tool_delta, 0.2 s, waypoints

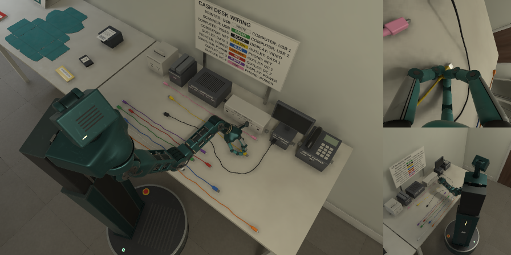R 239 1274 647, 53 67 -52, -37 -37 -85, 3, tips 0 -14 151, 1 1 144, -13 7 152. Base. Camera 1292, -2 85 53, 100 3 0

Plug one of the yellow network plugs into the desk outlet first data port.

R505504495500499500499t500520488i491495495m526485480 B500500500
